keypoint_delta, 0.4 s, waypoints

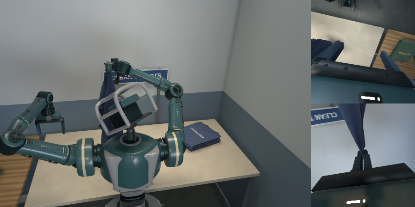R -265 463 1380, -55 17 82, -83 -1 -56, 5. L -532 754 1076, 0 100 0, -98 0 -19, 110. Base. Camera 2045, 2 46 89, 100 -3 0

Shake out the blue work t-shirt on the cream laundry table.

R500399498496499497504499502 L500500499 B500500500
